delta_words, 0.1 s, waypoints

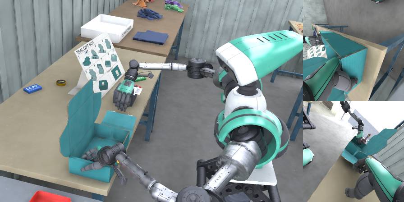R -31 823 1341, -5 97 -23, -22 -24 -95, 62, tips 15 8 124, 21 85 125, 4 86 125, -12 86 121, -27 88 110. L -153 843 889, -78 62 4, -32 -35 -88, 4, tips 14 -36 123, 19 -57 124, 4 -53 122, -12 -53 122, -28 -54 110. Base. Camera 1683, 6 50 86, 99 -12 0

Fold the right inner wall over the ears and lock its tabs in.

R left 2 down 22 near 4 tipaway 0t500500500i500500500m500500500r500500500l500500499 L left 2 down 8 near 4 tipright 1 close 4t506471486i501517493m500505497l500500500 B500500500
